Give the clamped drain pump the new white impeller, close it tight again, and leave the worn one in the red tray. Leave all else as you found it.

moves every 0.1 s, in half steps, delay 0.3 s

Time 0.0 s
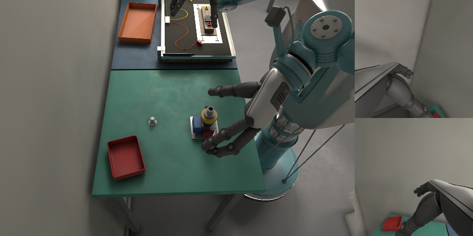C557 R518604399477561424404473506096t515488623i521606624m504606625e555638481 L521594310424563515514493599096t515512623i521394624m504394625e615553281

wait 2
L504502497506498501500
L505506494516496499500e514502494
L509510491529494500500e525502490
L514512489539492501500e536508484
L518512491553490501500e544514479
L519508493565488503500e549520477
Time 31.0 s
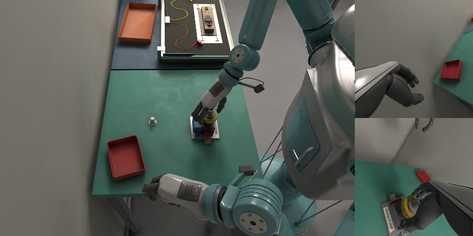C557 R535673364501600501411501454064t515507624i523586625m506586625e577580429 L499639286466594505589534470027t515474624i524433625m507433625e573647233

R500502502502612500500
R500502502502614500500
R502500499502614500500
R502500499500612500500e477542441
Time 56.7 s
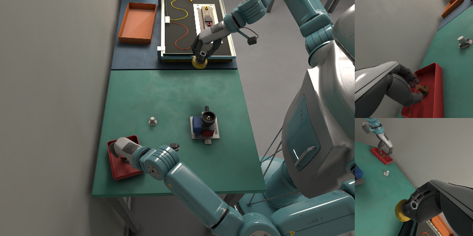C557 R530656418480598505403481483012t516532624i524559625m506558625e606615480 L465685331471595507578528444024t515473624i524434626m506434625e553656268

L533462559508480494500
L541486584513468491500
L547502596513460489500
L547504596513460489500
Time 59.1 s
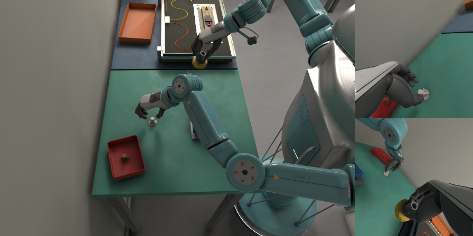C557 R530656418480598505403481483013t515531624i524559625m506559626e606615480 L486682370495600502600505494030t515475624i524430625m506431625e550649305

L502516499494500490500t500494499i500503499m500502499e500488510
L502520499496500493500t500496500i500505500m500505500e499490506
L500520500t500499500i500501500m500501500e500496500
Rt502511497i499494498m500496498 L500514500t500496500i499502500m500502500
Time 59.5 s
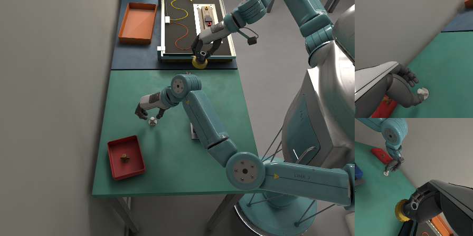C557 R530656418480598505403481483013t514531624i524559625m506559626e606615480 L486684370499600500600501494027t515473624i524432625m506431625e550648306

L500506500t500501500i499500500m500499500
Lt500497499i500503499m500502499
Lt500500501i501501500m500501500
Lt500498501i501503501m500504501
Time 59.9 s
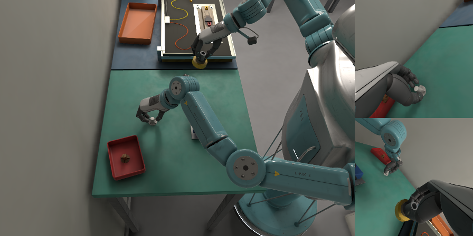C557 R530656418480598505403481483013t515531624i524559625m506559626e606615480 L486687370500600499600500494021t515470624i523434625m506434625e550647306

Lt500498501i500503501
Lt500495500i500505500m500504500
Lt500494500i500506500m500506500
Lt500495500i500506500
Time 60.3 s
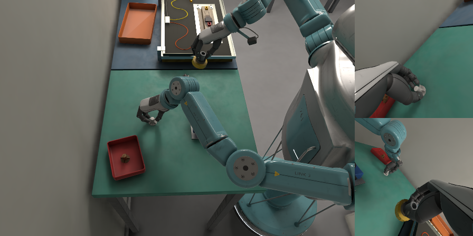C557 R530656418480598505403481483013t515531624i524559625m506558625e606615480 L486687370500600500600500494018t515469625i524436626m506436625e550647306

Lt500495500i500506500m500505500
Lt500498499i500502499m500501499
Lt500493497i499503498m500503498
Lt501488496i498505498m500505498
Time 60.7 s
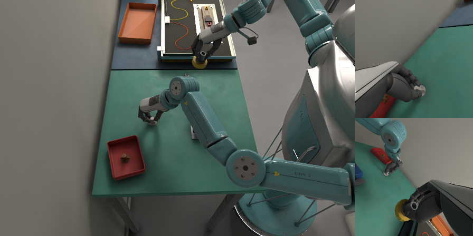C557 R530656418480598505403481483013t515531624i524559625m506558625e606615480 L486687370500600500600500494007t515464625i524443626m506442626e550647306

Lt501486495i498506498m499506497
hold
Li499507498m499507497
hold
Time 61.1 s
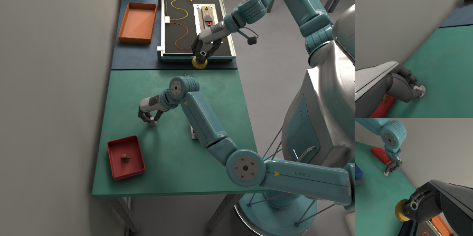C557 R530656418480598505403481483013t515531624i524559625m506558625e606615480 L486687370500600500600500494005t515463624i524443626m507442625e550647306

hold
L502482499502502500500e496486491
L509464498501506502500e491474479
L526450496504514507500e488478454
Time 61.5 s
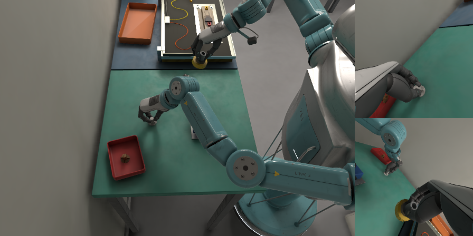C557 R530656418480598505403481483013t515531624i524559625m506558625e606615480 L486687370500600500600500494004t515462624i524444626m506442625e550647306

L543444494508524510500
L554434490509532514500
L562430490509536514500
L572438491505540512500
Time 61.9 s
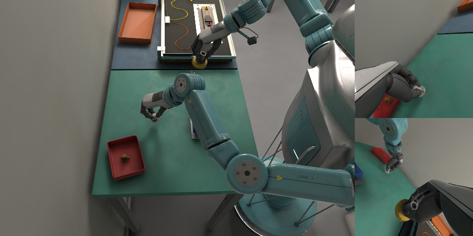C557 R530656418480598505403481483013t515531624i524559625m506558625e606615480 L491677369495600503599505484004t515462624i524444626m506442625e548644297

L580450491500542508500
L587468490496542501500
L591480489491540496500
L593494490486540490500
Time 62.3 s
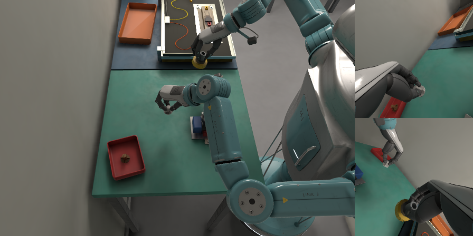C557 R530656418480598505403481483013t515531624i524559625m506558625e606615480 L503666367488599509591515461004t515462624i524444626m506442625e547643286

L590498493486538488500
L578504492488532489500
Rt503512497 L563508495490526489500
L540518497494518492500
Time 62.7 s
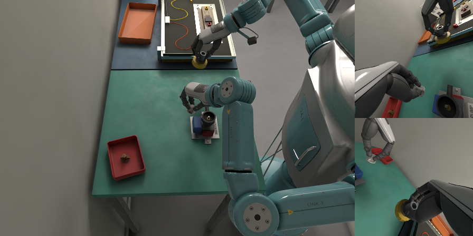C557 R530656418480598505403481483013t515531624i524559625m506558625e606615480 L523662365493600505576509435003t515462624i524445626m506442625e548642278

L519524498
L506518499499502498500
hold
Rt500511496
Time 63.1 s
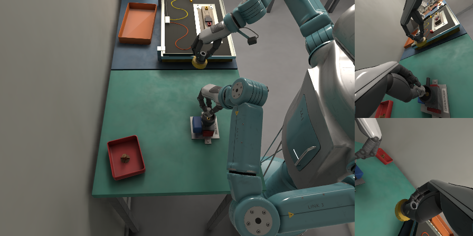C557 R530656418480598505403481483013t516531624i524559625m506558625e606615480 L535665364499600500564501423003t515462624i524445626m506442625e548643277

L500500500
hold
hold
hold
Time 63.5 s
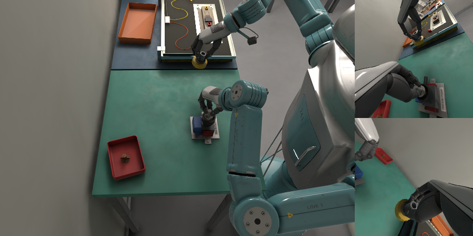C557 R530656418480598505403481483013t516531624i524560625m506558625e606615480 L535666364500600500564500423003t515462624i524445626m506442625e548644277

L502506499505504505500
L505512497510508511500
L503512495
L500508498
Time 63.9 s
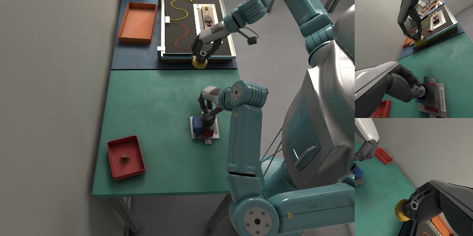C557 R530656418480598505403481483013t516531624i524560625m506559625e606615480 L535666364499600500564501423003t515462624i524445626m506442625e548644277

L500508500
L500508500
L500508500500498500500
L500510500500496500500t501489497i498507497
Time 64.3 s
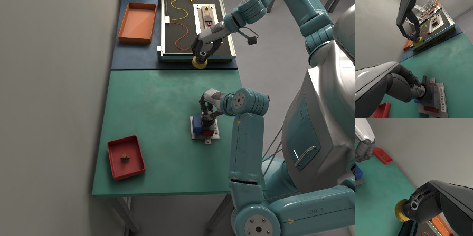C557 R530656418480598505403481483013t516531624i524560625m506559625e606615480 L535669363495600504561506421003t515462624i524445626m506443625e550648274

L500512500500502500500
L500514500498508500500
L500516500499508498500
L502518500499504498500
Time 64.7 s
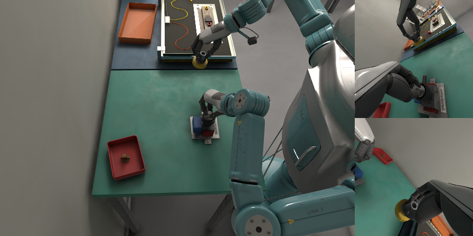C557 R530656418480598505403481483013t516531624i524560625m506559625e606615480 L535669364494600505562507422003t515462624i524445625m505443625e550648273

L500520502499498498500
L499522504499494498500
L496524501499492498500t501488496i499504498m501505498
L495524497499492498500
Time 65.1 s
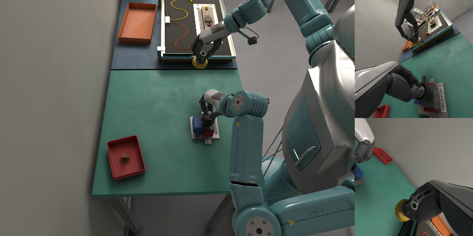C557 R530656418480598505403481483013t516531624i524560625m506559625e606615480 L535669364494600505559508420003t515462624i524446625m505444624e550648273

L498524493
L502526492497500497500
L503526495497502497500
L504524499497504497500
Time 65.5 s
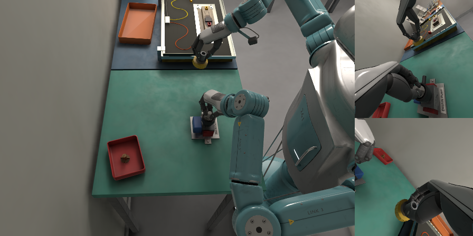C557 R530656418480598505403481483013t516531624i524560625m506559625e606615480 L535670364494600505563508423003t515463625i524447624m506444624e550649273

L502522500
L500522500
hold
hold
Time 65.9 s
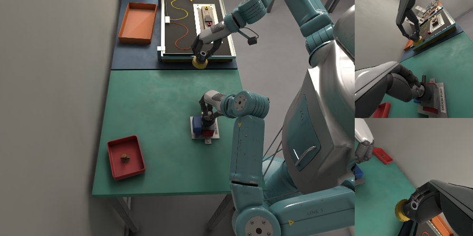C557 R530656418480598505403481483013t516531624i524560625m506559625e606615480 L535670364493600505561508421003t515462624i524446624m506443624e550649273

L502522500
L506524501
L503526503
L499528504
L496530501
L495530497
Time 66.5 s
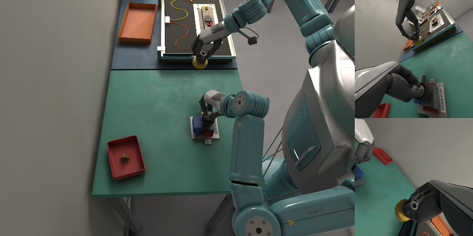C557 R530656418480598505403481483013t516531624i524560625m506559625e606615480 L535670364493600505561508421003t515462624i524446624m506443624e550649273

L498530493
L502530492
Rt500510497i498494498 L505530495
L506530499
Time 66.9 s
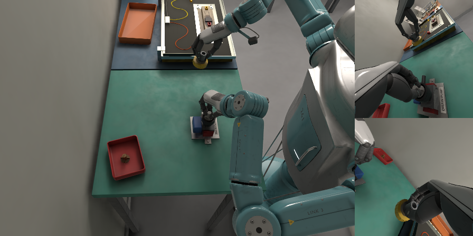C557 R530655418480598505403481483013t516531624i524560625m506559625e606615480 L535670364494600505561508421003t515463624i524447624m506443623e550649273

L503530503
L501530504
L498528501
L494522499
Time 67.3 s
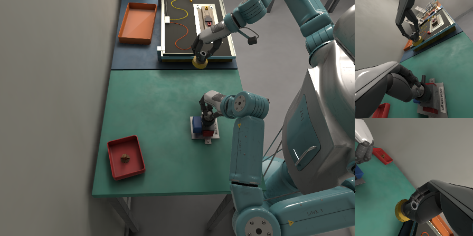C557 R530656418480598505403481483013t516531624i523560625m506559625e606615480 L535670364493600505561509421003t515462624i524446624m506443623e550649273

L497516497
L500510498
L500510498
hold
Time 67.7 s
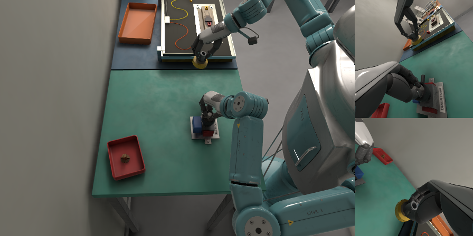C557 R530656418480598505403481483013t516531624i523560625m506559625e606615480 L535671364494600505561508421003t515463624i524447624m506444623e550650273

L500510498
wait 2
L500506498
L500504498t500490497i499503499m500504499
Lt500497499i500501499m500502499
Lt500501500i500500499m500500499
L500504500t500502500i500499500m500499500
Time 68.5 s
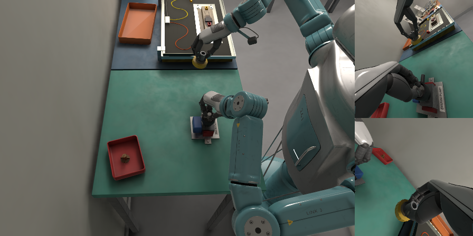C557 R530656418480598505403481483013t516531624i523560625m506559625e606615480 L535671364494600504561507421004t516463624i524446624m506443624e550649273

Rt499511497i500495499 Lt500502500i500498500m500498500
Lt500503500i500497500m500498500
Lt500506500i500494501m500494501
Lt500507500i500492501m500493501
Rt501510498i498494498m500494498 Lt500508500i500490502m500493501
Lt500509501i500489503m500499501
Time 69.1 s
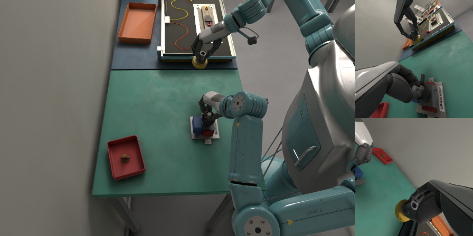C557 R530656418480598505403481483013t514531624i524560625m507559626e606615480 L535671363495600504561506421008t516465624i524444623m506440624e550649273

Rt502511497 L499500498i500489503m500502501
Rm499494497 L497496497t500510502i500488503
Rt501512496 L497488497t500510502i500490502
Ri499493498 L500480498502500500500i500502500
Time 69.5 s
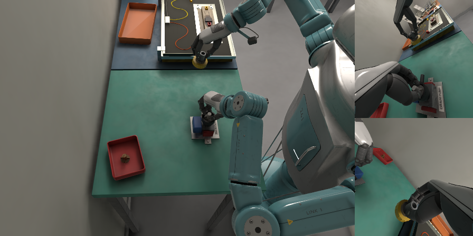C557 R530656418480598505403481483013t514531624i523560625m507559626e606615480 L536671364495600504561506421014t515466623i524441624m506434625e550649273

Rt501513496 L501476494503500503500t500500501i500506499
L502484484509500506500t500496500
L504494476514500510500t500495500
Rm500494497 L503504478513500507500
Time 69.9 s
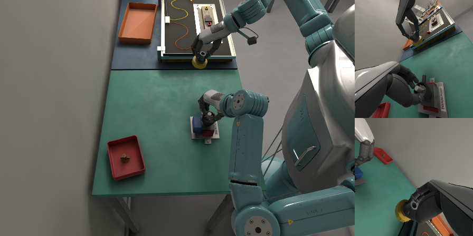C557 R530656418480598505403481483013t515531624i523560625m506558625e606615480 L535669363495600505561507421028t515476625i524430626m506436626e550648273

Rt501514496i499492497 L501510488507500504500
L499516494
L502518499
L502522499
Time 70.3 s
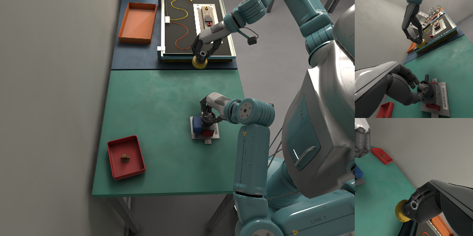C557 R530656418480598505403481483013t515531624i524560626m506558625e606615480 L536667359489599513561517422021t515471625i524436626m506436626e553651266

L500526500i500501500
L499528498
L498532491
L500532490i500502501
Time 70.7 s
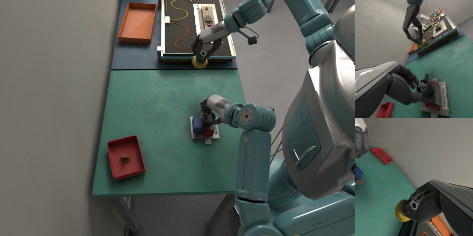C557 R530656418480598505403481483012t515531624i524559625m506558625e606615480 L536668359488598515560520423021t515471625i524435625m506436626e553653265

L503532488i500503500
L505532495
L506532499i499507499
L503530503i499509499
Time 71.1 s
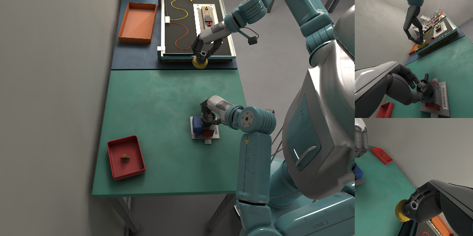C557 R530656418480598505403481483012t515531624i524559625m506558625e606615480 L536668359487598517560521423022t515471625i524433626m506436626e554653263

L499528504i499509499
L498524501i499510499
L499522496i499509498
hold
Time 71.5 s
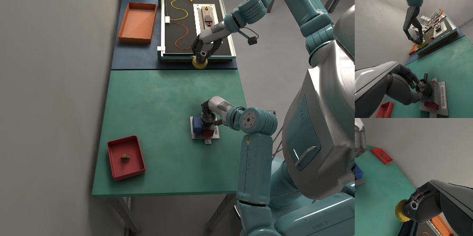C557 R530656418480598505403481483012t515531624i524559625m506558625e606615480 L536669359487598517560521423022t515471625i525433626m506436626e554654264

Li498508498
L499522496
Li498508498
L499518496i498508498
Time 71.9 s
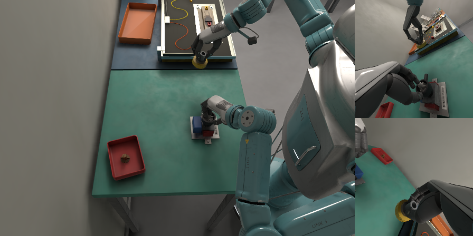C557 R530656418480598505403481483012t515531624i524559625m506558625e606615480 L536668359487598516560521423021t515471625i525435626m506436626e554653264

L499498496495500497500
L496474491t500501500i499506498m500498500e492470500
L485450470498494501500t500507499i500495499m500493499
L472438444497486503500t500512499i501483501m500487499
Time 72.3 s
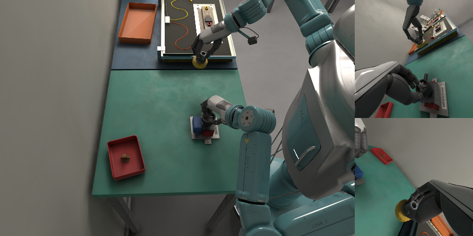C557 R530656418480598505403481483012t515531624i524559625m506558625e606615480 L536668359488598516560520423020t515471625i523437625m506436626e553653264

L461448423499480504500t500516500i501478502m500484500
R499500496 L454462409499478506500t500514500i501482501m500487500
R501500478499506498500 L452468402501476506500
R505498454497512495500 L450468401501476506500m500497500
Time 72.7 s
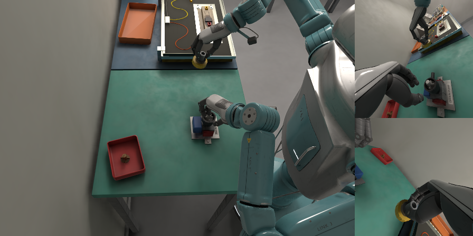C557 R530656418480598505403481483012t515531624i524559625m506558625e606615480 L533660352487598513564519425031t515477624i523434624m506429625e553646260

R505496427496516493500t502515496i498492497m500494498 L450468401501476506500
R506494409494520490500e417430428 L450468401501476506500
R508494397494524490500e412424411 L450468401502476507500
R507492395494526490500e416430395 L452468402502478509500
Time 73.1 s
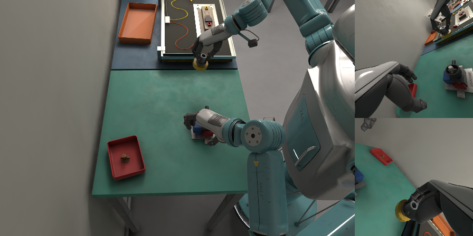C557 R531655413482598504402482488012t515531624i524559625m506558625e602611477 L523652332481597511575522437059t515490624i524416625m506416625e560643247

R507494393495526488500 L452470402502478509500
R509494393497524489500 L451468404502476507500
R508494397497524489500 L452472410502478507500
R507498405496524491500e457474389 L458474418502480507500e526486477
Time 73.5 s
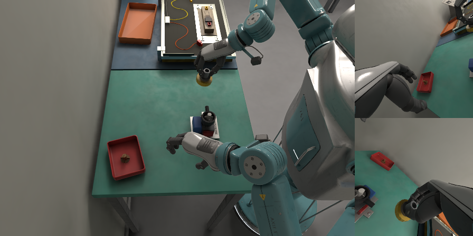C557 R532654393489599503401489505012t515532624i524560625m506559626e584596459 L512645311474596508583527451060t515491624i524416625m506416625e569640236

R505518427498518493500e468488412 L468480437502484507500
R504538451497510495500e473506440 L478484456501490504500
R501546478 L489494479500494502500
R499542494
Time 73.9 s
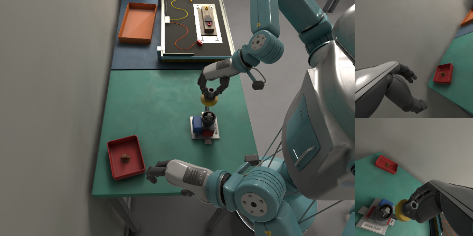C557 R534653371498600502403497523012t515532624i524560625m506559626e572588435 L502639292468595506588532466060t515491624i524416625m506416625e576638230

R502526500500500500500
hold
hold
hold
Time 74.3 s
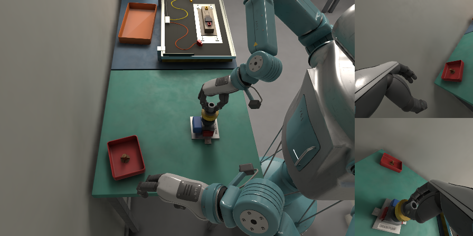C557 R535661364500600501404500528012t515532624i524560625m506559626e567591426 L499637285466594505589534470060t515491624i524416625m506416625e577637228

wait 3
R498504500502500500500
R498508500
R498510500502500499500
R500508500
